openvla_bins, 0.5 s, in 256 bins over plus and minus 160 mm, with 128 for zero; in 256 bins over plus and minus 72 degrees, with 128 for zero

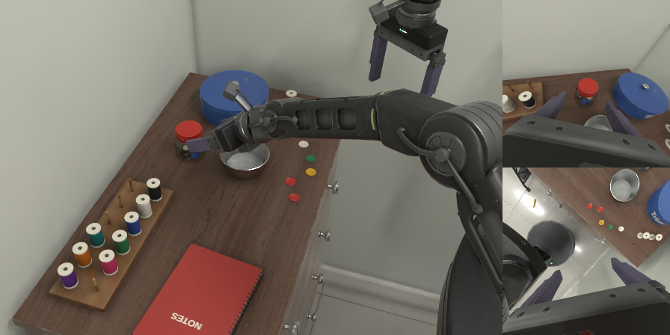R 280 -150 1021, -1 72 69, -59 -56 58, 110. L -87 -68 1128, -56 6 82, 71 -48 52, 86. Camera 833, 1 -72 -69

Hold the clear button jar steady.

128 128 128 128 128 128 255 107 137 167 128 128 128 199
